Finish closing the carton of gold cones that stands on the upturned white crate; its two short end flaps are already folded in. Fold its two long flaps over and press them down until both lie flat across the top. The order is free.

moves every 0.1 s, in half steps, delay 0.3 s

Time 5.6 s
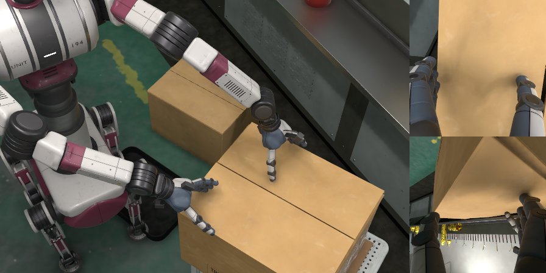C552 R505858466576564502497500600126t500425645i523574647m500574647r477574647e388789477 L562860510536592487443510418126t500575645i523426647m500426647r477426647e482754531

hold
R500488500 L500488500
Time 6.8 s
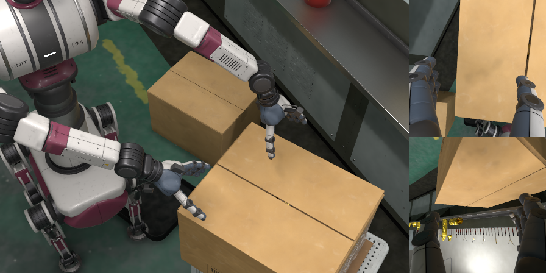C552 R496832466577564502498500600126t500425645i523574647m500574647r477574647e378758471 L559834518536592486443510418126t500575645i523426647m500426647r477426647e473732537

R485486500 L495488515
hold
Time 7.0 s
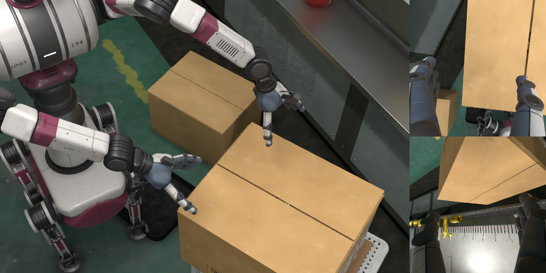C552 R489825466577564502498500600126t500425645i523574647m500574647r477574647e374751470 L556826525536592486443510418126t500575645i523426647m500426647r477426647e471726540

hold
hold
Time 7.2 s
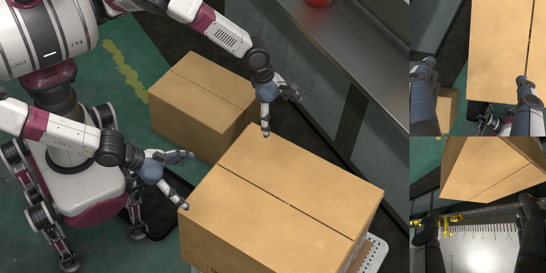C552 R487823466577564502498500600126t500425645i523574647m500574647r477574647e372748470 L556825527536592486443510418126t500575645i523426647m500426647r477426647e470724541

hold
hold
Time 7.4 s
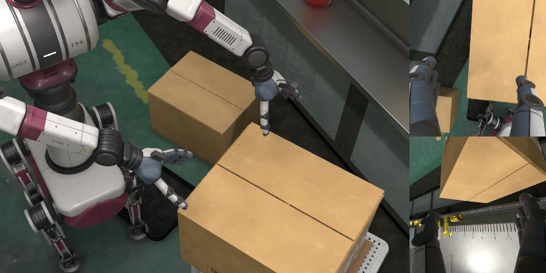C552 R487823466576564502498500600126t500425645i523574647m500574647r477574647e372749470 L556825527536592487443510418126t500575645i523426647m500426647r477426647e470725541

hold
hold
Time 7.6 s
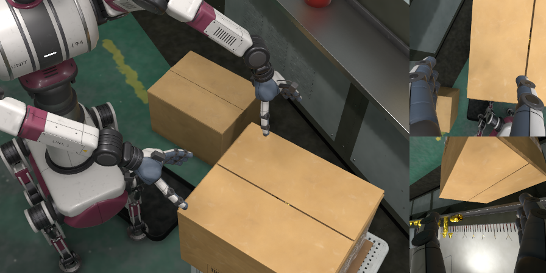C552 R487823466577564502498500600126t500425645i523574647m500574647r477574647e372749469 L556825527536592487443510418126t500575645i523426647m500426647r477426647e470725541

hold
hold
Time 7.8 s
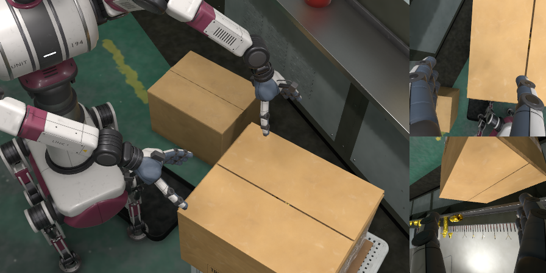C552 R487823466576564502498500600126t500425645i523574647m500574647r477574647e372749469 L556825527536592487443510418126t500575645i523426647m500426647r477426647e470725541

hold
hold
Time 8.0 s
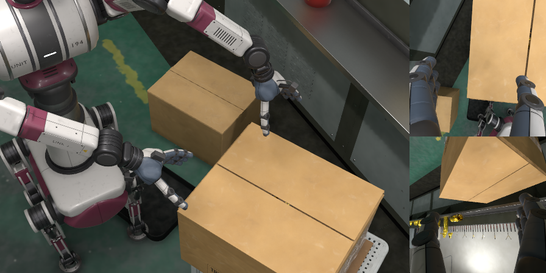C552 R487823466577564502498500600126t500425645i523574647m500574647r477574647e372749469 L556825527536592487443510418126t500575645i523426647m500426647r477426647e470725541

hold
hold
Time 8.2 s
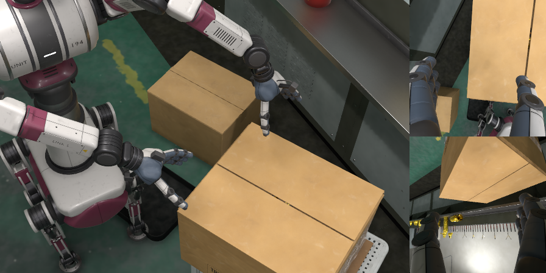C552 R487823466577564502498500600126t500425645i523574647m500574647r477574647e372749469 L556825527536592487443510418126t500575645i523426647m500426647r477426647e470725541

done
